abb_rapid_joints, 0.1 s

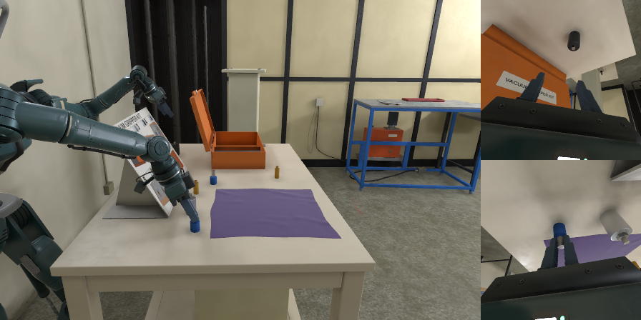R joints 102 3 -125 62 -77 46 -144, 631 8 48, 39 16 -91, -38 92 0, 12. L joints 142 110 -108 107 -119 97 -146, 332 635 212, 40 38 -83, -69 72 -1, 62. Torso joints 400. Base. Camera 855 -703 441, -13 94 -31, 99 14 1
T_ROB_R: MoveAbsJ [102.4,2.8,-125.2,62.3,-76.5,45.6,-144.1], vmax, fine, tool0;
T_ROB_R: g_MoveTo 12.5;
T_ROB_L: MoveAbsJ [141.9,110.1,-108.2,107.4,-119.0,97.4,-146.1], vmax, fine, tool0;
T_ROB_L: g_MoveTo 61.6;
Set_torso [399.8];
Set_base [0.0,0.0,0.0];

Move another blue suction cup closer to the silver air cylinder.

T_ROB_R: MoveAbsJ [102.4,2.8,-125.2,62.4,-76.6,45.5,-144.0], vmax, fine, tool0;
T_ROB_R: g_MoveTo 0.0;
T_ROB_L: MoveAbsJ [141.7,117.3,-112.9,108.9,-123.3,90.7,-149.1], vmax, fine, tool0;
Set_base [-0.1,0.1,0.0];
